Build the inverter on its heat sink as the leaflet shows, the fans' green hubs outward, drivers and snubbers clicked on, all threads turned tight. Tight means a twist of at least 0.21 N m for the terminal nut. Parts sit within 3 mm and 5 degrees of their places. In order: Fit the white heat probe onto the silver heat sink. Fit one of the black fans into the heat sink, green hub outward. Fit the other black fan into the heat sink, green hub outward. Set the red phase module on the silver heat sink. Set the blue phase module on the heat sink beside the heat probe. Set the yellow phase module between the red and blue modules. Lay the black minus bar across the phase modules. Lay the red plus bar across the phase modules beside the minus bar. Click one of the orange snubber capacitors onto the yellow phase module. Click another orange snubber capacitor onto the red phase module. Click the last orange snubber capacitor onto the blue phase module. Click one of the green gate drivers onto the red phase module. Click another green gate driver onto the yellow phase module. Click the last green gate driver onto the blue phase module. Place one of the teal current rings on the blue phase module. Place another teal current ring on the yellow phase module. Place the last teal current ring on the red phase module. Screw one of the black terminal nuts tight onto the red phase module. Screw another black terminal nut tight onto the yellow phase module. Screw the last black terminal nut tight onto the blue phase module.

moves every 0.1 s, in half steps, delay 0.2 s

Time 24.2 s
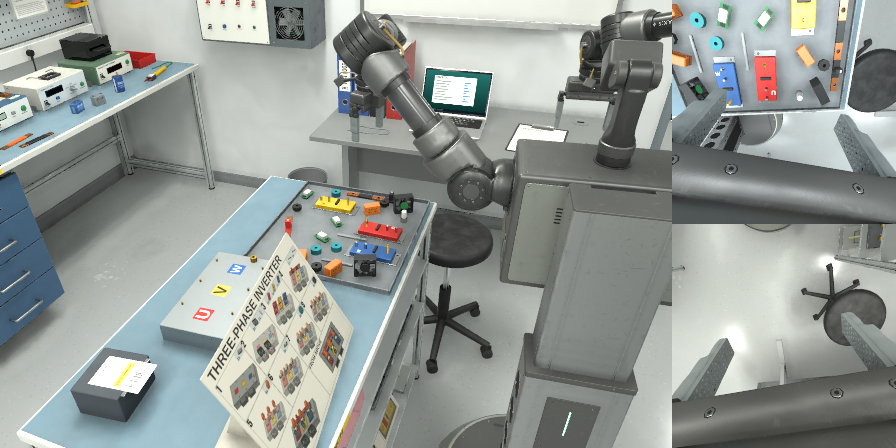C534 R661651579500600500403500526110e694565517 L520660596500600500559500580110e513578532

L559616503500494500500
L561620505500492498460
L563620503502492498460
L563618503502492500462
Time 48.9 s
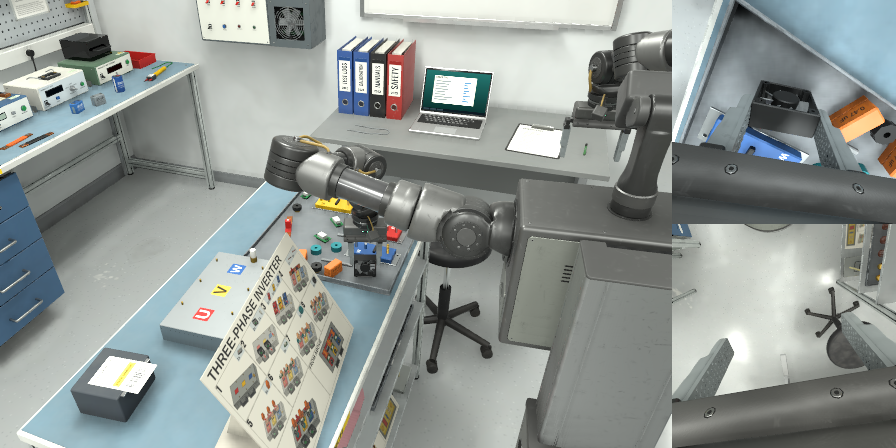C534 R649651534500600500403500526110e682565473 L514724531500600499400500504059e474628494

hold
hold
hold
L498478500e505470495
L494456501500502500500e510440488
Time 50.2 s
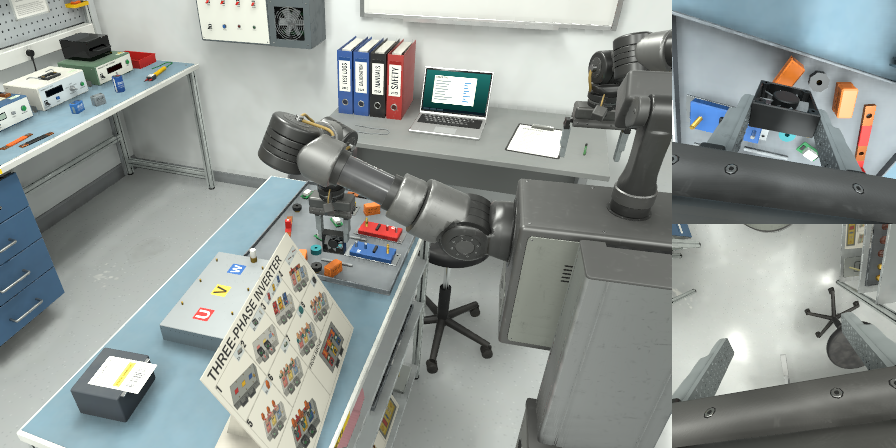C534 R649651535500600500403500526110e682565473 L491705535501600499406501535059e475611482

L392468466500578502500
L400470452500578502500
L408470437500580502500
L418472425500580502500
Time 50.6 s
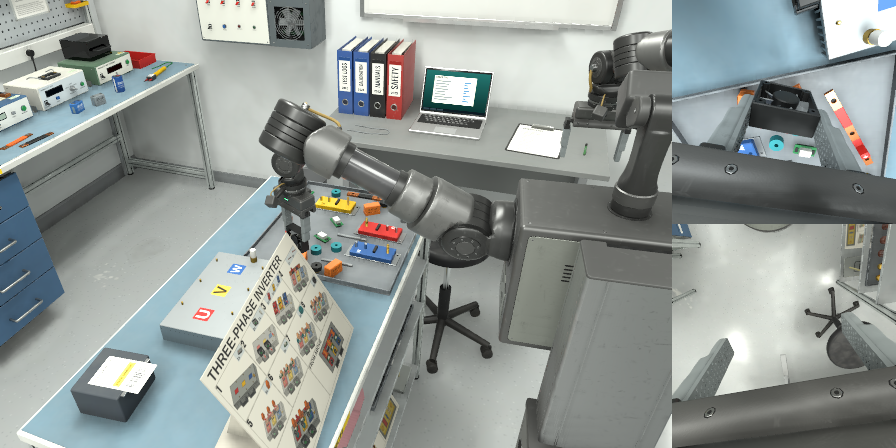C534 R649651535500600500403500526110e682565473 L465698529500600499442501581059e478601474

L430480411500576502500
L439494402500570502500
L450522396500562500500
L458548397500554500500
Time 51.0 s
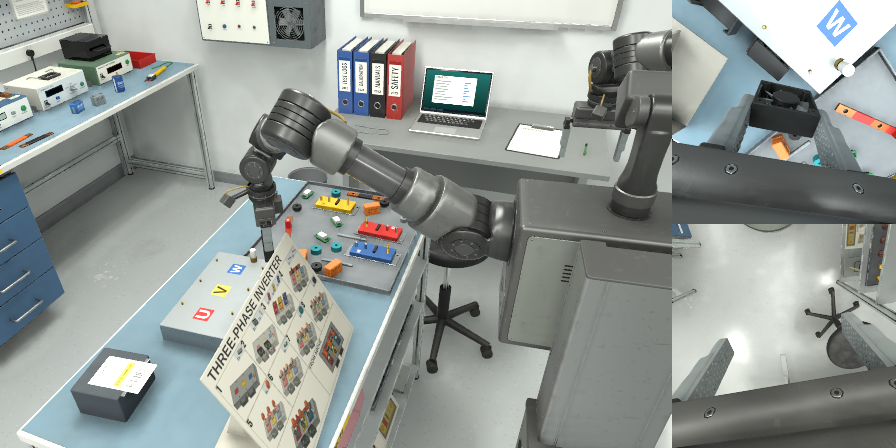C534 R649651535500600500403500526110e682565473 L451694514499600500486500599059e481595467

L469560401500542500500
L477558410500534500500
L485546429500524500500
L493532453500514502500
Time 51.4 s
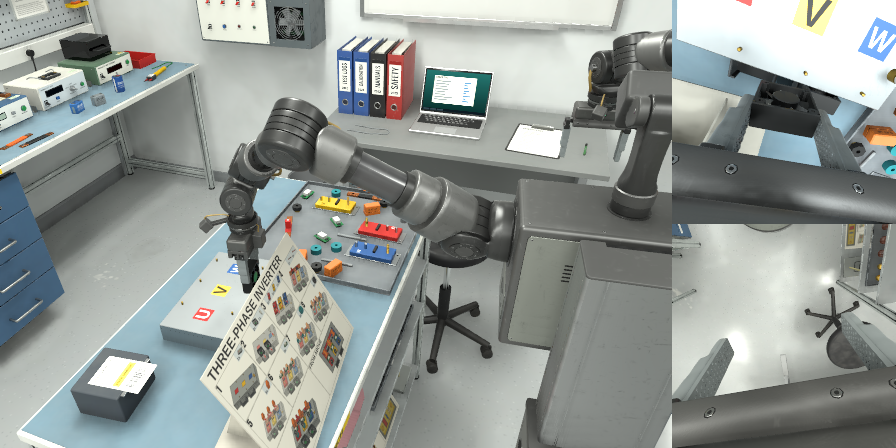C534 R649651535500600500403500526110e682565473 L443704494500600500521500598059e480596456

L498516476
hold
L500500500
hold
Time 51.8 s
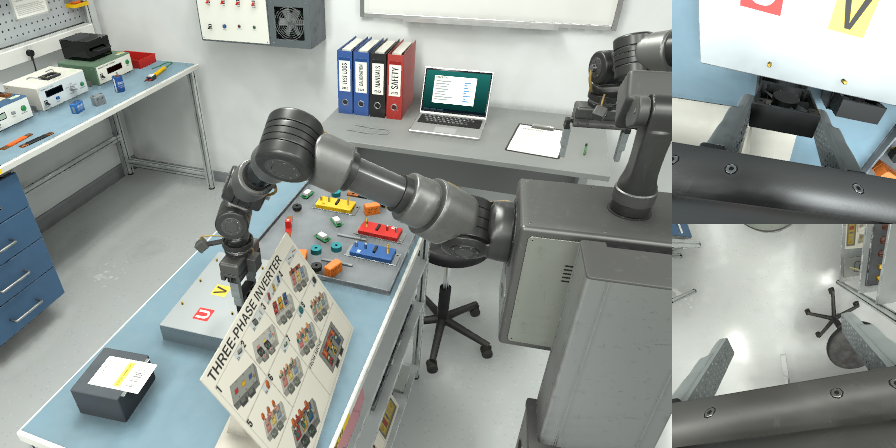C534 R649651534500600500403500526110e682565473 L442710485499600500530500595059e479598451

hold
L500500498
L499504496498500500500
L500508498488500504500
L500512502479500505500
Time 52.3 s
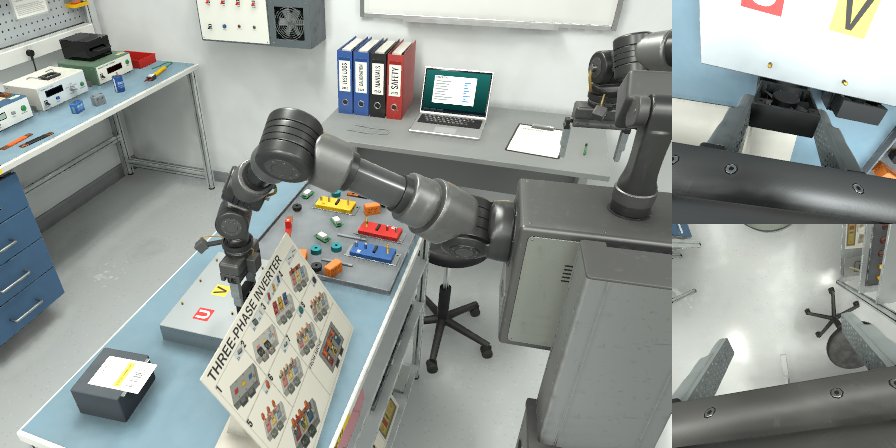C534 R649651534500600500403500526110e682565473 L442710485499600500530500595059e479599452

L501518504479500505500
L501520504486500504500
L503516506494500503500
L503510506
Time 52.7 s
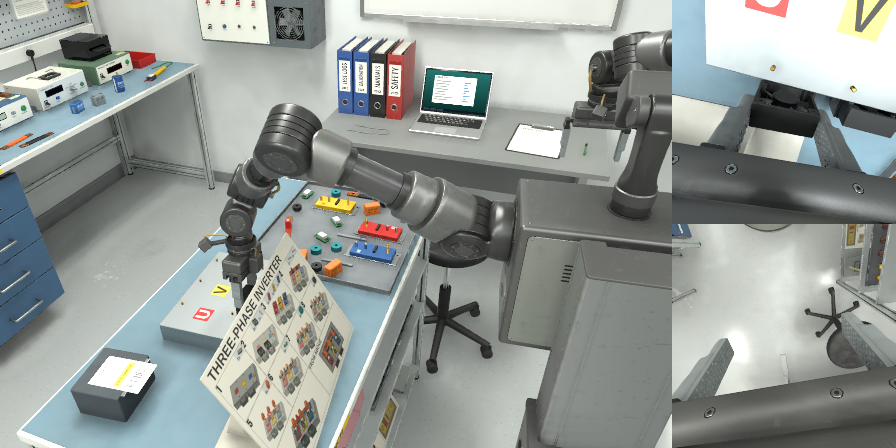C534 R649651535500600500403500526110e682565473 L441713485496599488529513595059e478600459

L500510502506500499500
L500512498514500496500
L499512494519500495500
L499516492519500495500
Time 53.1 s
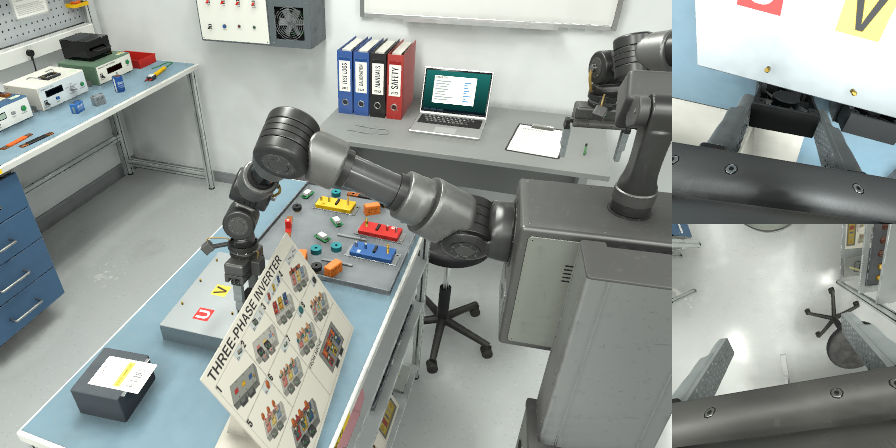C534 R649651535500600500403500526110e682565473 L442716486496599489529512595059e477602461

L499522494512500496500
L498528498
L500528500
L500524500
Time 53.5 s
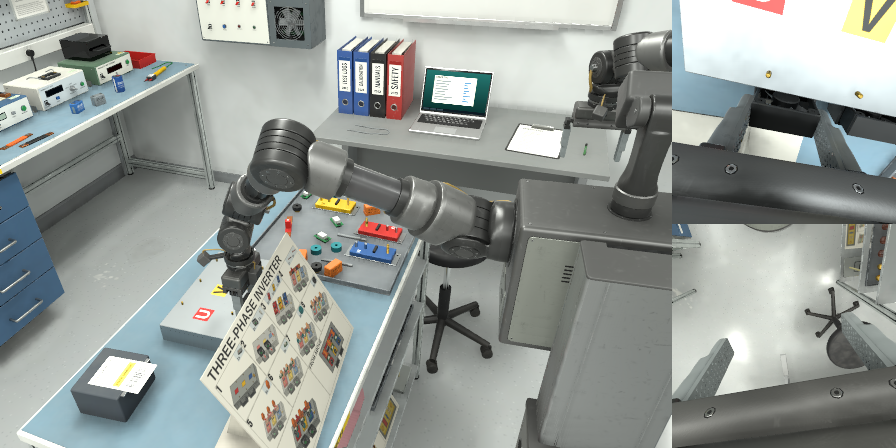C534 R649650534500600500403500526110e682565473 L441720485499600500530500596059e476604454

L500514500
hold
hold
hold
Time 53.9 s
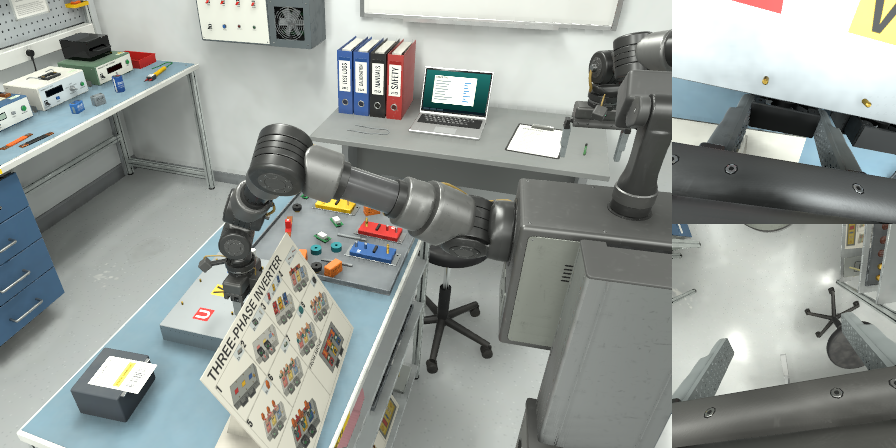C534 R649651534500600500403500526110e682565473 L441724485499600500530500596059e474607455

L500502498500500500512
L500500498
hold
hold
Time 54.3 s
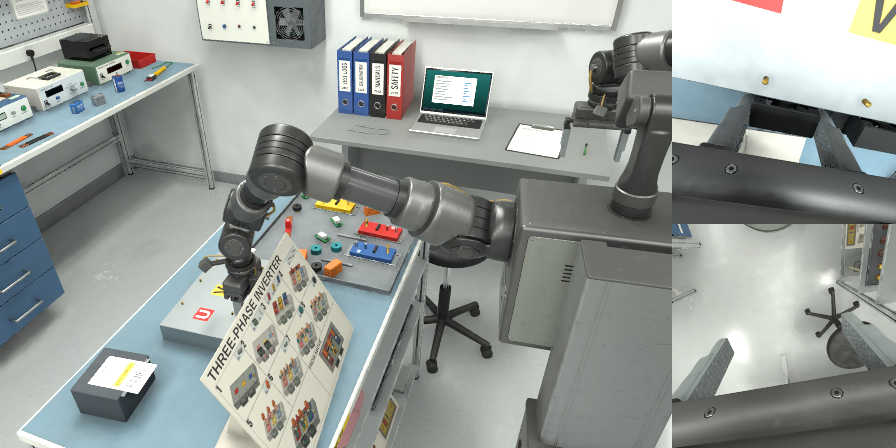C534 R649651535500600500403500526110e682565473 L441723485499600500530500596059e474607455

hold
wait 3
L500476502
L503454506
L509440519
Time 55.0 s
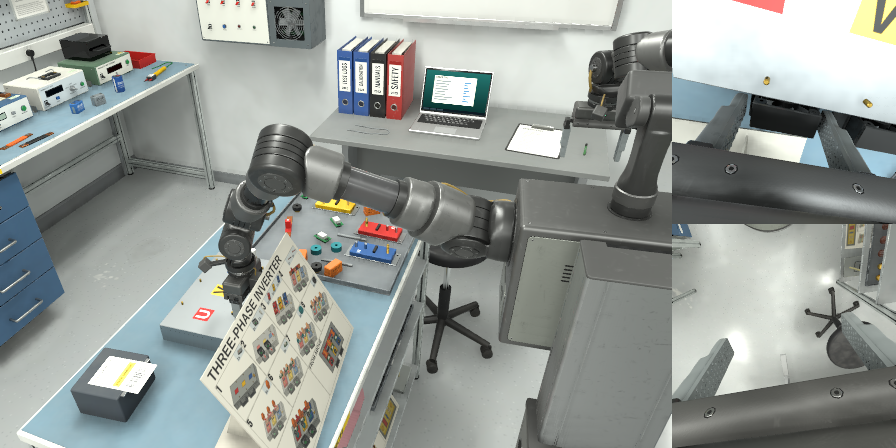C534 R649651535500600500403500526110e682565473 L441724485499600500530500596071e474607455

L518440542500502498497
L527446575
L540456603500502500500
L550466618500502500500
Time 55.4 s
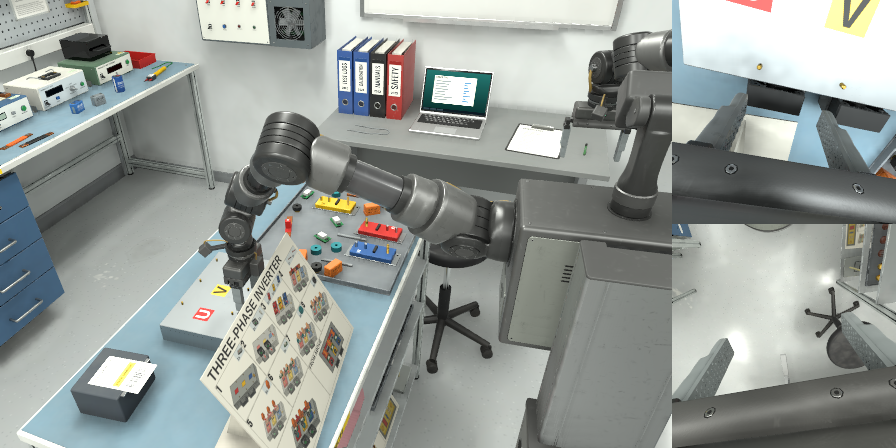C534 R649651534500600500403500526110e682565473 L444711490499600500530500595068e478599457

L558470621
L564484618500504500500
L570500615
L575514612502504498500
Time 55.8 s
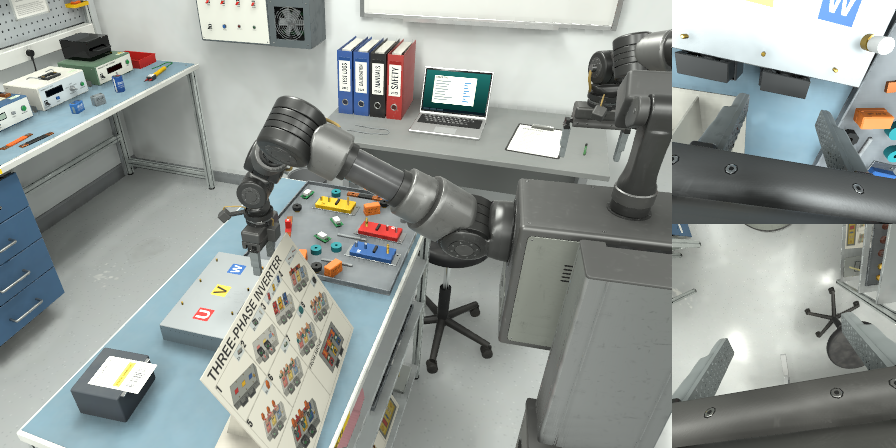C534 R649651535500600500403500526110e682565473 L454704514499600500531501595068e479598470

L581518611502504498500
L587520606500504500500e511530587
L592520602500504500500e520526592
L597518597502504500500e530520593
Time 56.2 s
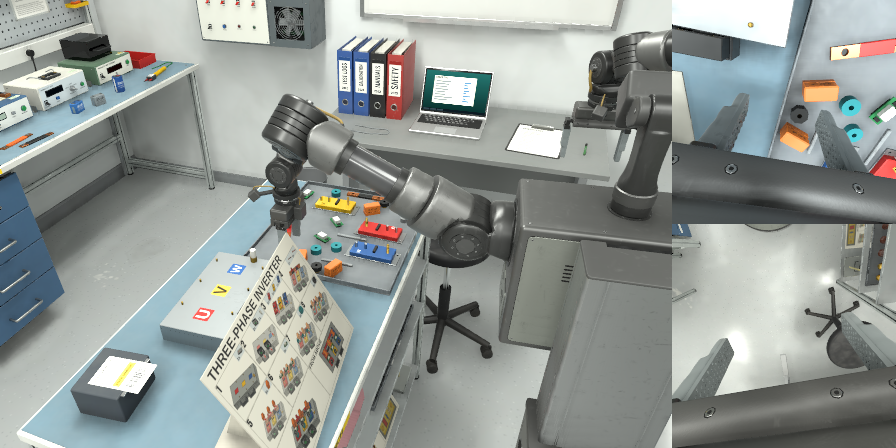C534 R649651535500600500403500526110e682565473 L467707534500600500534500594068e479603482

L603516594502504500500
L608516587502504500500
L609518583502504500500
L615518578502504500500
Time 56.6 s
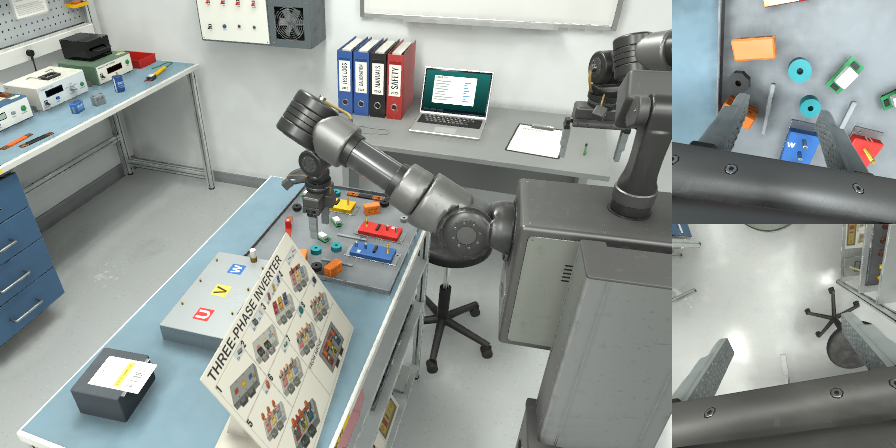C534 R649651535500600500403500526110e682565473 L489711557499600499536501593068e488608506

L618518571502504498500
L617524564502504498500
L605530555
L581532539
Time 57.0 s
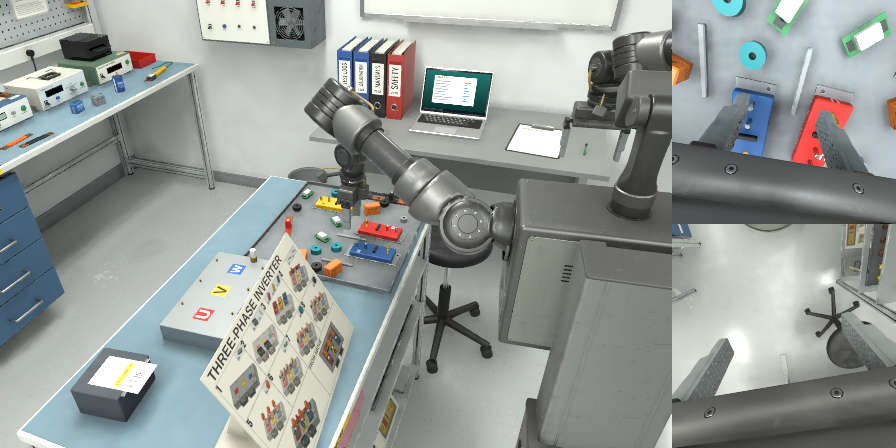C534 R649651535500600500403500526110e682565473 L510715570499600499538501592068e499608520

L556530526
L528516512
L509504505
L500498500
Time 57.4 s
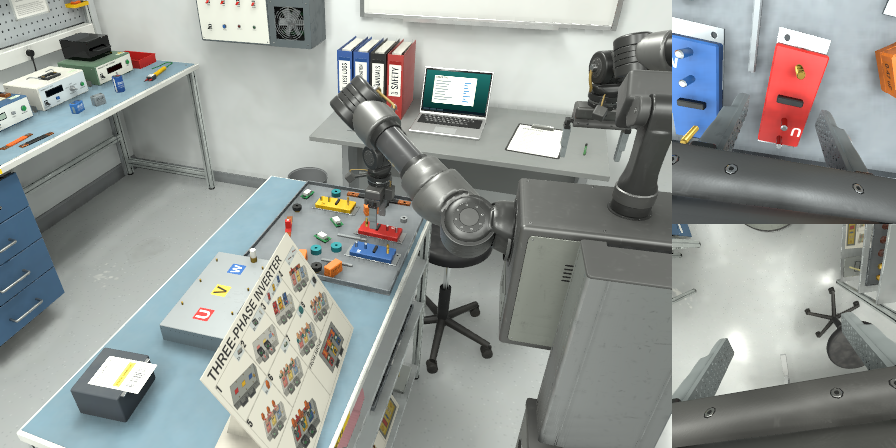C534 R649651535500600500403500526110e682565473 L527722579499600499539501592068e511612532

hold
L500500500500502500500
hold
hold
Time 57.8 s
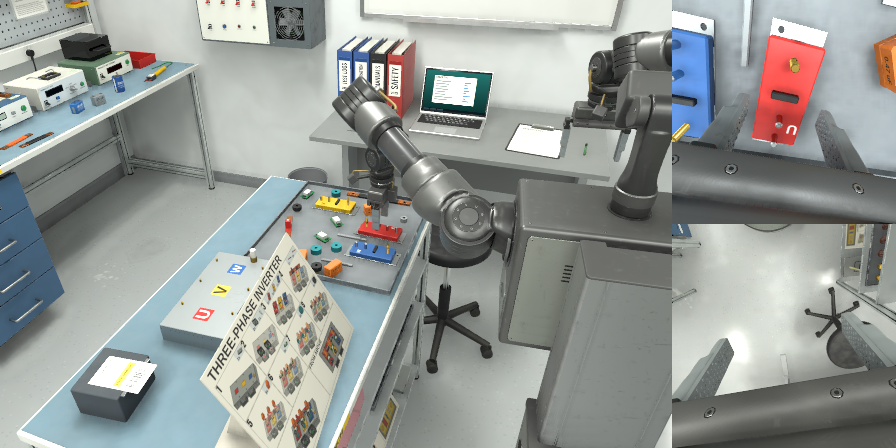C534 R649651534500600500403500526110e682565473 L528723579499600500539500592068e512613533

L500516498
L500532498
L500540498
L500536500500500500460
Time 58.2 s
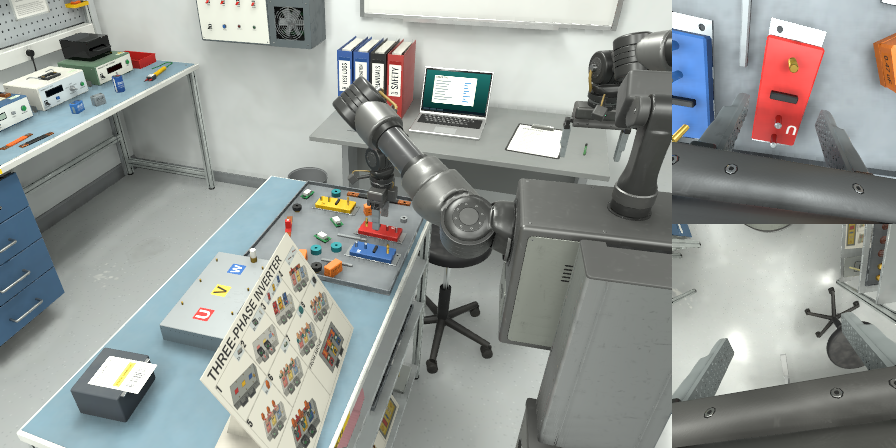C534 R649651535500600500403500526110e682565473 L528724579499600500540500592068e512613533

L500524500500500500460
L500510500500500500460
L500500500502500500460
L500500500502500500490
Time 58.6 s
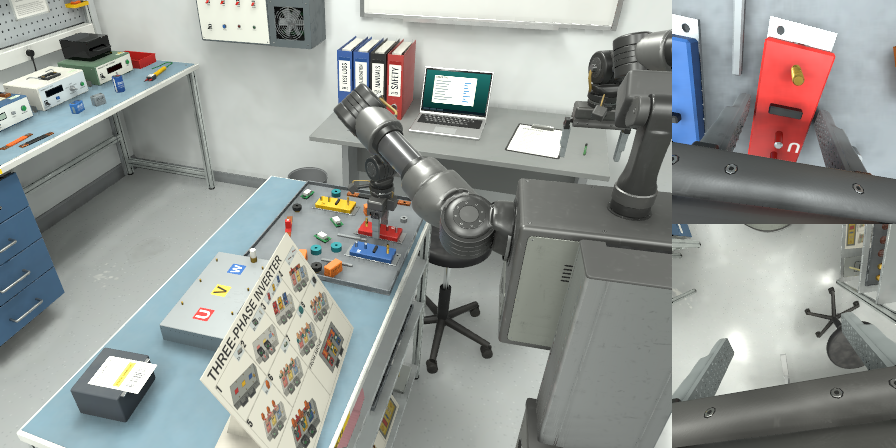C534 R649651535500600500403500526110e682565473 L528731579499600500540501592056e513618535

L500500500500500500490
L500500500500500500490
hold
hold
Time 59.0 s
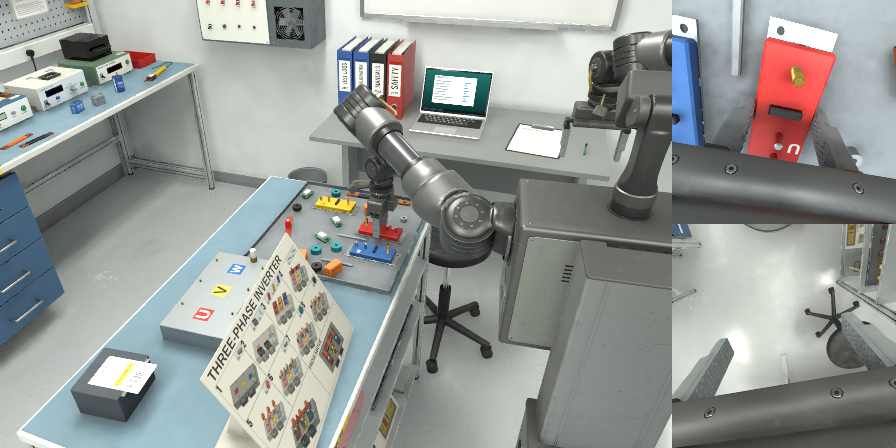C534 R649651534500600500403500526110e682565473 L528731579499600500540500592056e512618535

hold
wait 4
L494478501
L482456503500504500500
L455446511500512500500
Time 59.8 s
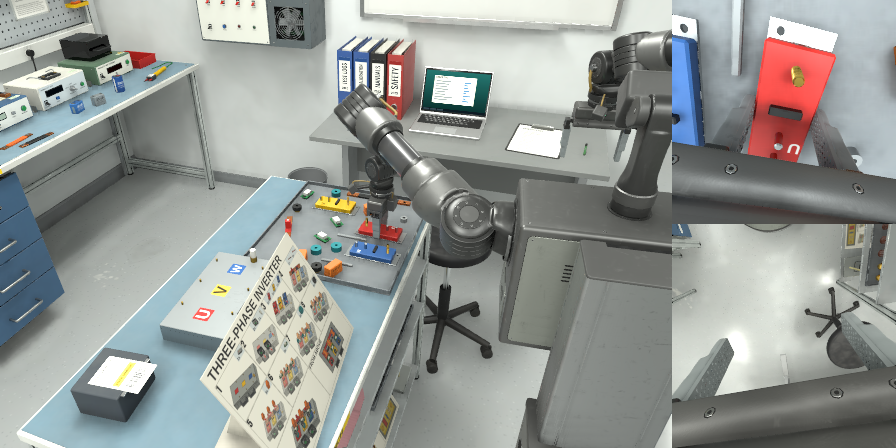C534 R649651535500600500403500526110e682565473 L528731579499600500540500592056e512618535

L423448515500520500500
L394460520500528500500
L376472521500534500500
L367480520500542502500
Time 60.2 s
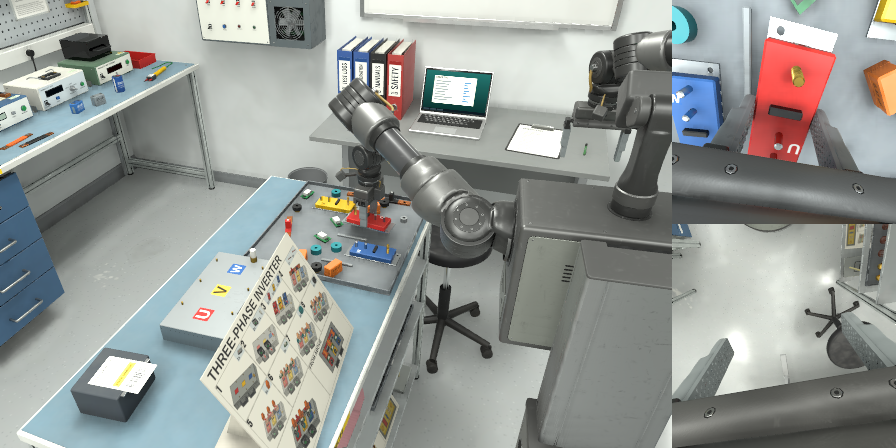C534 R649651535500600500403500526110e682565473 L517721581500600500549500587056e509613531

L369480514502546502500
L367478506502552502500
L368478499500556500500
L369480491500564500500
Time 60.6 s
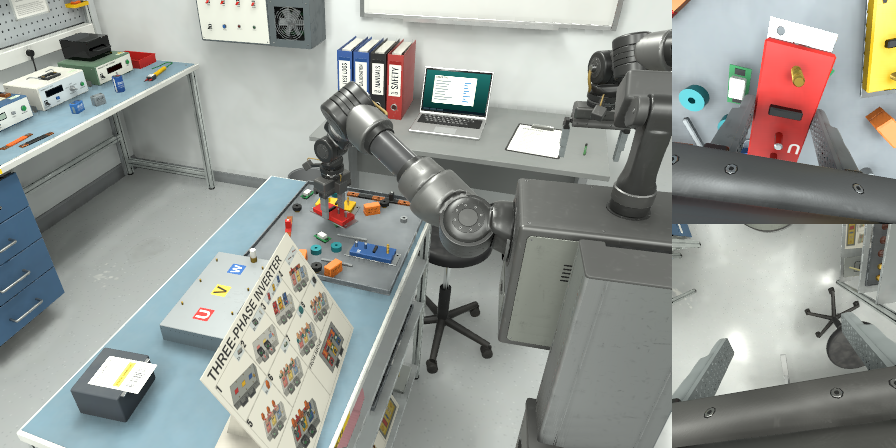C534 R649651535500600500403500526110e682565473 L489717585500600500573500568056e505614529

L370480483500570502500
L370480471502576502500
L379480461502578502500
L385480446500582500500
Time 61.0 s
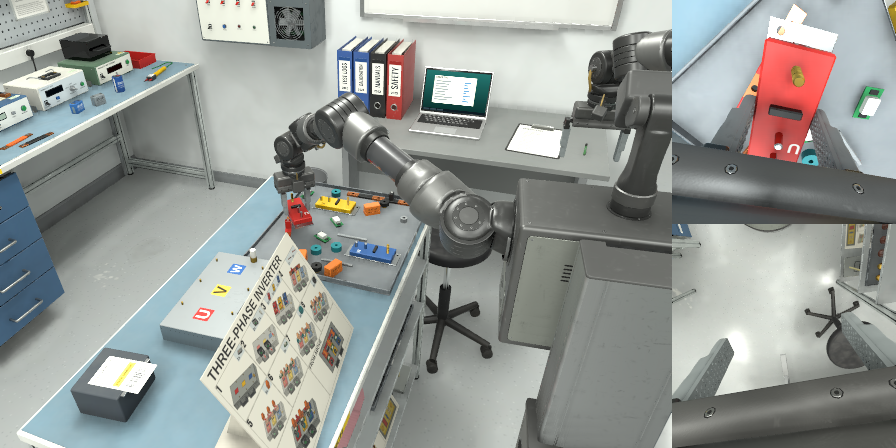C534 R649651535500600500403500526110e682565473 L463713583500600500596500528056e502620528

L396480439500582500500
L405482429500582500500
L413482420502582502500
L424480408502582502500
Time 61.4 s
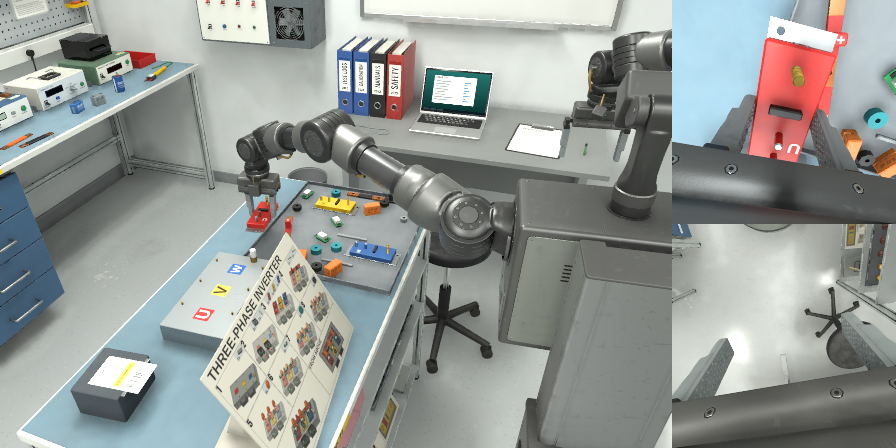C534 R649651535500600500403500526110e682565473 L439710572500600500595500470056e494626523

L432478397500582500500
L442480385500580500500
L451482378500576500500
L461490372498572500500
